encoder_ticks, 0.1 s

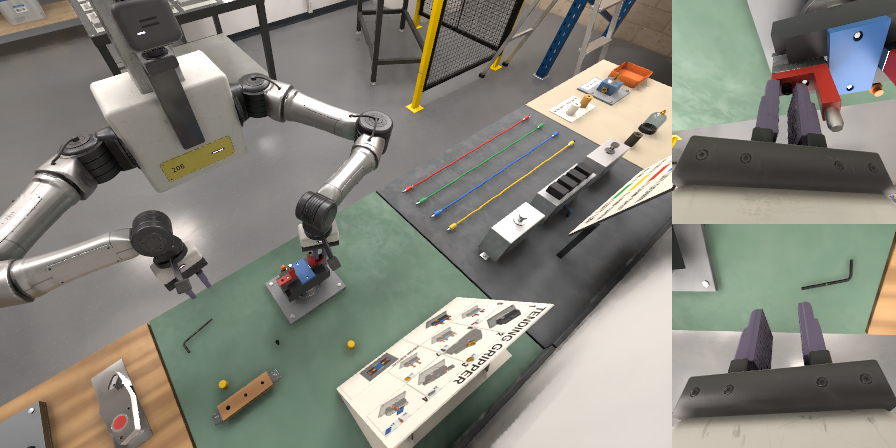R joints 96 49 -93 131 -104 84 74, 440 -168 180, 32 5 -94, 16 -99 0, 28. L joints 84 36 -84 105 -94 93 45, 506 135 131, 0 0 -100, -40 -92 0, 13. Torso joints 341. Base. Camera 893 -89 868, -47 34 -81, 59 81 0
3143,2602,995,3539,866,2998,2890,28,3002,2455,1087,3243,977,3108,2565,13,341,0,0,2048

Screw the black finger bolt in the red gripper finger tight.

3143,2602,995,3538,866,2998,2890,28,2997,2449,1096,3245,974,3114,2806,0,341,0,0,2048
